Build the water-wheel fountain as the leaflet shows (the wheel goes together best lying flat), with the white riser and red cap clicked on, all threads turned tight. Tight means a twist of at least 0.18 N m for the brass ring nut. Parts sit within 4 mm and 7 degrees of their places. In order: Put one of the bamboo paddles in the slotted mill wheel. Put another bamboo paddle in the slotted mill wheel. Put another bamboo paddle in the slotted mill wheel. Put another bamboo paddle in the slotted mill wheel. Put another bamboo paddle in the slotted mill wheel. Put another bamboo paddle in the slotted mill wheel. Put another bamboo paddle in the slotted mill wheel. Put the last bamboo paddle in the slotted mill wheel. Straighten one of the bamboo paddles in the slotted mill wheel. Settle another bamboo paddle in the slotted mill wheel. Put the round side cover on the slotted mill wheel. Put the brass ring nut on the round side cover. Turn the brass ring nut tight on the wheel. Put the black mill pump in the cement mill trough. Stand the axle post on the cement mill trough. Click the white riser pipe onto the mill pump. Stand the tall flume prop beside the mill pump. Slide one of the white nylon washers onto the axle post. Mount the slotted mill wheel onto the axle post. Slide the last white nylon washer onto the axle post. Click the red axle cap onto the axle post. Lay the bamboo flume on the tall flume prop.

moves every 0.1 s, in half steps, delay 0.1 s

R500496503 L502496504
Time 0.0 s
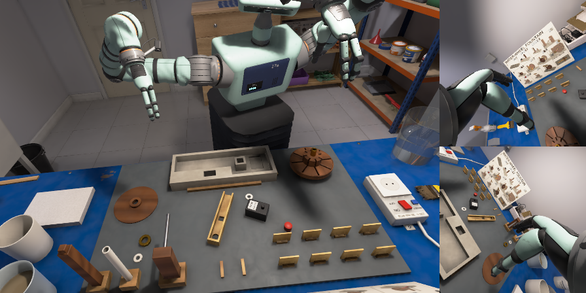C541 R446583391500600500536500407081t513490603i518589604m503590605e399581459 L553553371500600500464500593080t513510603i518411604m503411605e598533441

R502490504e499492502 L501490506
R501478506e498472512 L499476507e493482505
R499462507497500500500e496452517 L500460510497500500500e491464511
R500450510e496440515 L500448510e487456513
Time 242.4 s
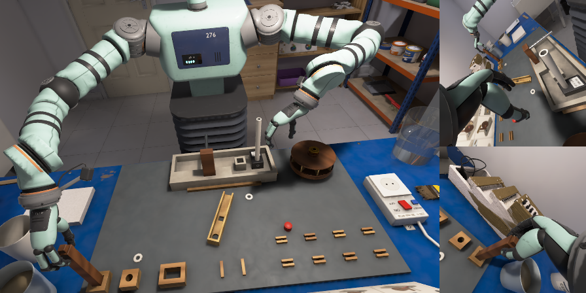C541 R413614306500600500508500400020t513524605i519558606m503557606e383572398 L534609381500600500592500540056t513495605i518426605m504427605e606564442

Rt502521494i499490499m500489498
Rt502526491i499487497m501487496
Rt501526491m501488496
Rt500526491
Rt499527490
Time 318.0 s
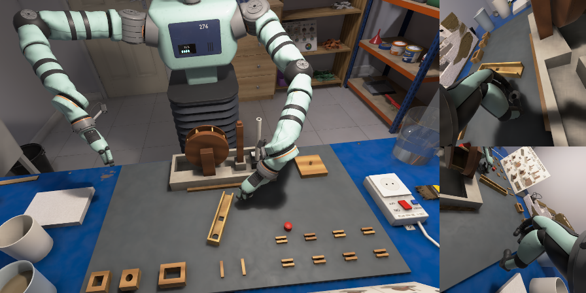C541 R404624382500600500563500422021t513516591i514562591m505537562e352539449 L511655369499598520582489556009t514477590i515445592m505463557e557586436

L470448489484506494500e505466488
L460430483478508492500
L455422479475508492500
L453422479474508491500
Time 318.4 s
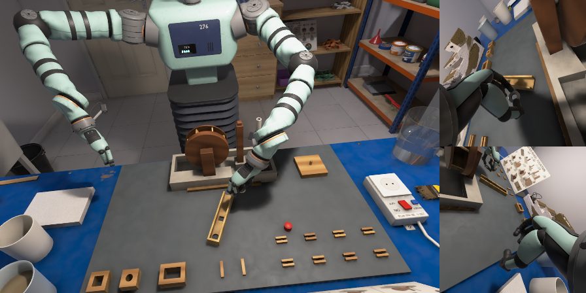C541 R404624382500600500563500422021t513516591i514562591m505537562e352539449 L504643365505600506584493554009t514477590i515446592m505463557e558579434

L453422479474508491500
L453420479474508491500
L451420481474508491500
L450424485474508491500
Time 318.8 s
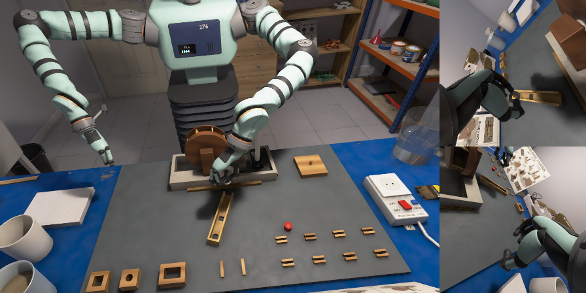C541 R404624382500600500563500422021t513516591i514562591m505537562e352539449 L493626359512598485587497549009t514477590i515446592m505463557e556570431

L446430502469510490500
L440438523465510489500
L439458548468510489500
L441478568470510489500
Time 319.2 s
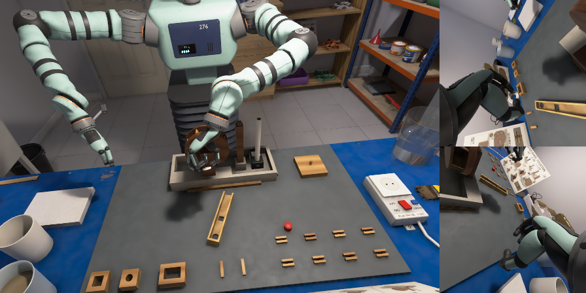C541 R404624382500600500563500422021t513516591i514562591m505537562e352539449 L481612360518590461590501543009t514477590i515446592m505463557e553561428

L446490578470510489500
L448496582472510490500
L450500583474508491500
L450500583475508490500e468522495
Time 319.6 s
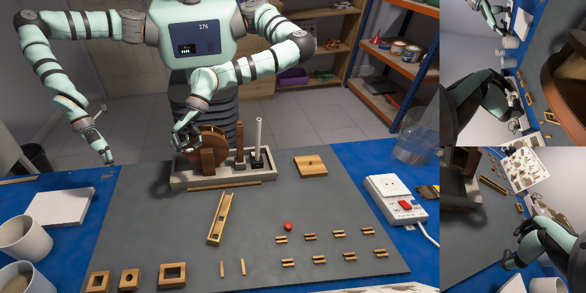C541 R404624382500600500563500422021t513516591i514562591m505537562e352539449 L468610376521578441593502536009t514477590i515446592m505463557e552562428

L450500583475508490500e459522493
L454504584472510490500t500497499i500503498e457532496
L472514588470510489500i501504498m500500499e466544500
L492522589468510489500e478552508
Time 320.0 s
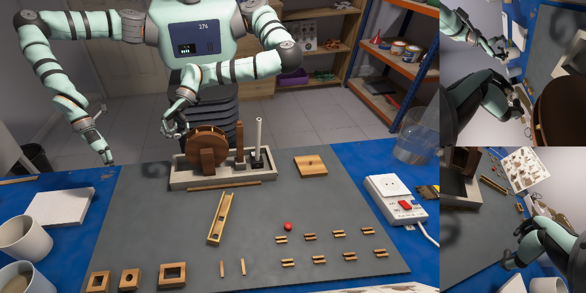C541 R404624382500600500563500422021t513516591i514562591m505537562e352539449 L458611394522562425596502529009t514477590i515446591m505463557e544569427

L522534580466510490500e503558515
L545540571468510492500e526554522
L558544561471508494500e539548525
L566546555471508494500e545538527
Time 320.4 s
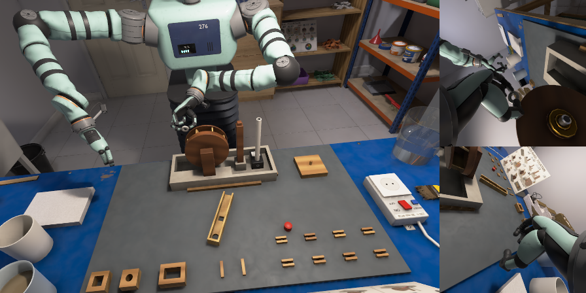C541 R404624382500600500563500422021t513516591i514562591m505537562e352539448 L463618410519541411598501521009t514477591i515446591m505463556e545581430

L567546550472508493500e545532527
L562542544474506494500e539526525
L542526519484504497500e525510513
L518508494494502498500
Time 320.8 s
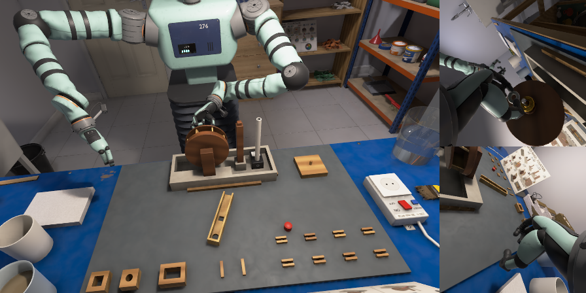C541 R404624382500600500563500422021t513516591i514562591m505537562e352539449 L477627420514522404599501515009t514477591i515446591m505463556e554588436

L506502487t501497499i500503500
L502500491t501498499i500502500
Lt501497499m500500501
L503496500
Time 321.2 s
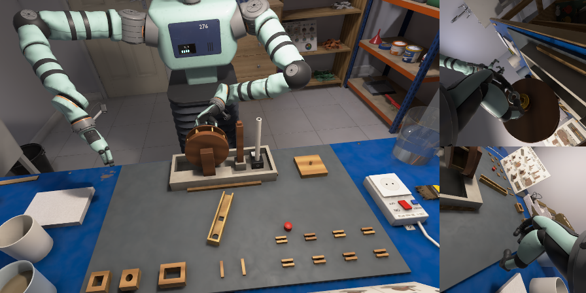C541 R404624382500600500563500422021t513516591i514562591m505537562e352539449 L478628417514521403599501515009t515477591i515446592m505463556e556587436

hold
hold
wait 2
L500500497502498501500
L498502490504498501500
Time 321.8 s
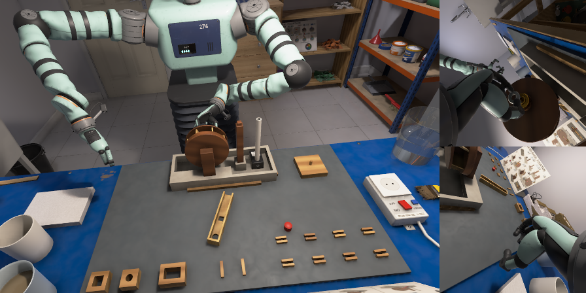C541 R404624382500600500563500422021t513516591i514562591m505537562e352539449 L478628417514521403599501515009t515477591i515446592m505463557e556587436

L499500489504498501500
L502498488
L502498491
L501498493
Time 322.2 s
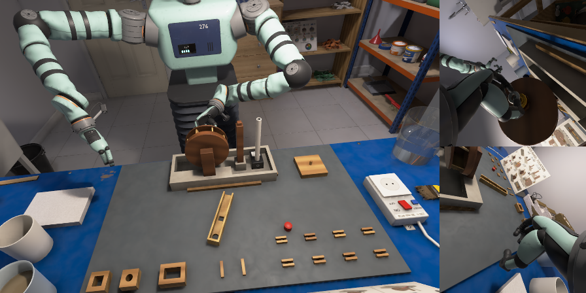C541 R404624382500600500563500422021t513516591i514562591m505537562e352539449 L478629414516523404599501516009t515477591i515446592m505463557e556586435

L501498496
hold
hold
L502496491
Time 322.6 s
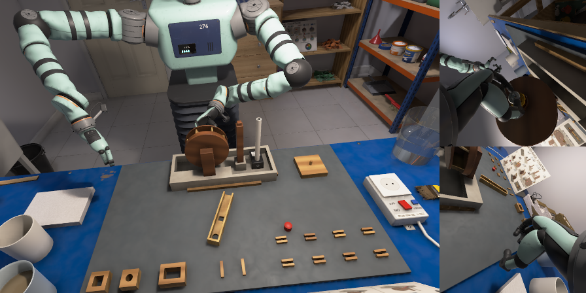C541 R404624382500600500563500422021t513516591i514562591m505537562e352539449 L478629413516523404599501516009t515477591i515446592m505463557e556585435

L503496484
hold
L501498498
hold
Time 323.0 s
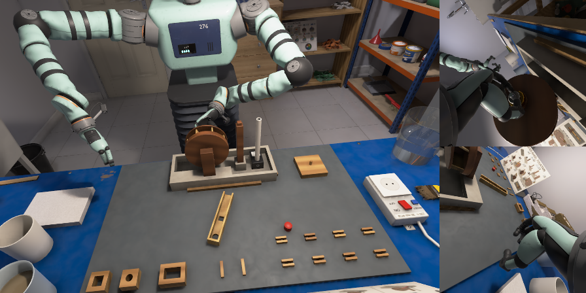C541 R404624382500600500563500422021t513516591i514562591m505537562e352539449 L478629411516523404599501516009t515477591i515446592m505463557e556584435

hold
hold
hold
hold
hold
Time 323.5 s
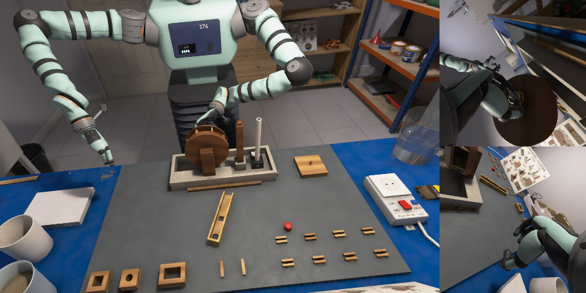C541 R404624382500600500563500422021t513516591i514562591m505537562e352539449 L478629410516523404599501516009t515477591i515446592m505463557e556584435

L500498503
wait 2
L502498504t500499499i500501499
Lt501500500i500501500e495494496
L502498504t500501500i500499500
Lt500502500i500498500
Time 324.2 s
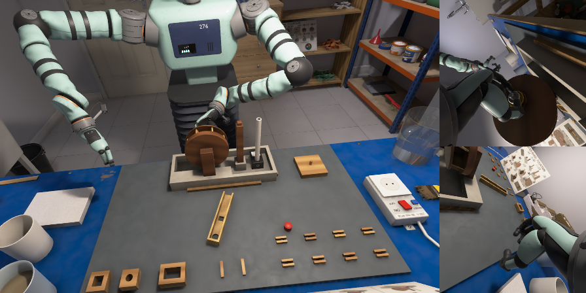C541 R404624382500600500563500422021t513516591i514562591m505537562e352539449 L478629411515523404599501516010t515477591i515446592m505463557e555584434

L502498504t499503500i499496500
L501496508t499507501i499492500m500500503
L499496523m500500504
L498498537t499503500m500500504
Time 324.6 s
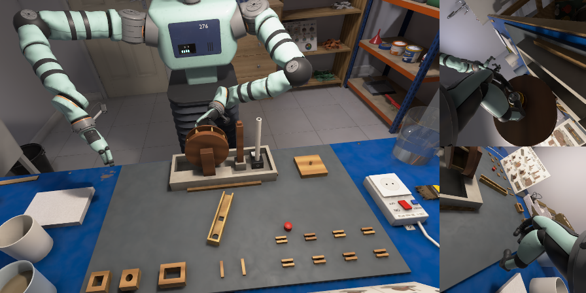C541 R404624382500600500563500422021t513516591i514562591m505537562e352539449 L478629412515523404599501516016t514481591i514442592m505463557e555584434

L499498546500500500500t499501499m500500503
L500498544
L500498526t500500499e495512503
L500498510
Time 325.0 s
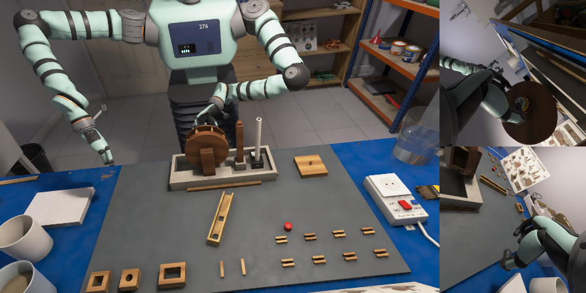C541 R404624382500600500563500422021t513516591i514562591m505537562e352539449 L477629420515524404599501516021t513484591i514437592m505464562e555590437

hold
hold
hold
Lt500501503i500497504m500500504
Lt500508510i500489511m499499517
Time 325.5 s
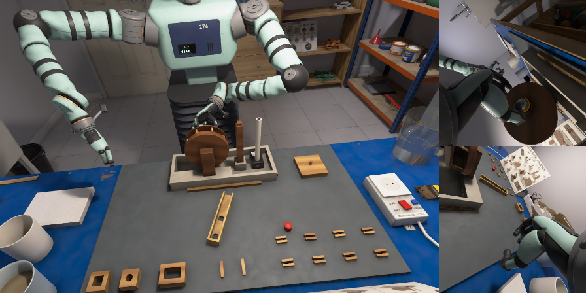C541 R404624382500600500563500422021t513516591i514562591m505537562e352539449 L477629421515523404599501516021t514484590i514437592m505463562e555591437

L502496501t502518513i502480512m498476537
Lt500522509i503479507m499454537
Lt500518503i504487502m499455523
Lt498510500i503495500m500468506
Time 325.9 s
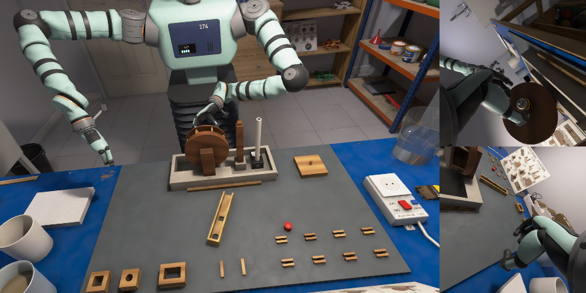C541 R404624382500600500563500422021t513516591i514562591m505537562e352539449 L477629421515523404599501516058t515501604i515416605m504443599e555590437

Lm500485500
hold
hold
L503480500502496504500t500498501i500503501m500502500
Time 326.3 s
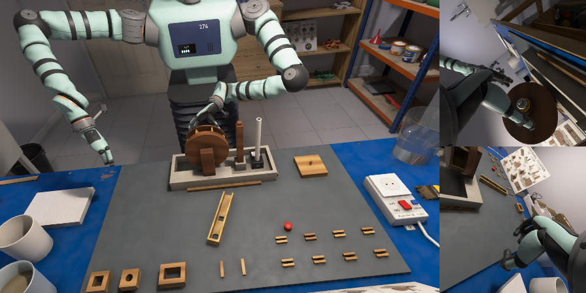C541 R404624382500600500563500422021t513516591i514562591m505537562e352539449 L477629421515523404599501516080t513510603i518412605m503411606e555590437

L503456500506492508500t500492502i500508501m500508500
L504424498511484515500t500489501i500511500m500511500e513496503
L506394492516476521500t500489501m500511500e509502505
L511380483520472527500t500490500i500505498m500512500e505510507
